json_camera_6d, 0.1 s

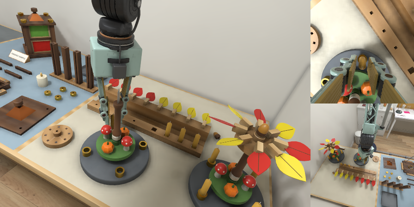R -134 40 643, -15 80 58, 93 -9 36, 27. Camera 512, 15 -80 -58
{"arm": {"position": [-0.134, 0.040, 0.643], "rotation": [-0.340, -0.589, 0.733, 0.929, -0.088, 0.360], "gripper": 0.027}}

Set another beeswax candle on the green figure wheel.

{"arm": {"position": [-0.132, 0.032, 0.637], "rotation": [-0.340, -0.588, 0.734, 0.929, -0.088, 0.360], "gripper": 0.027}}
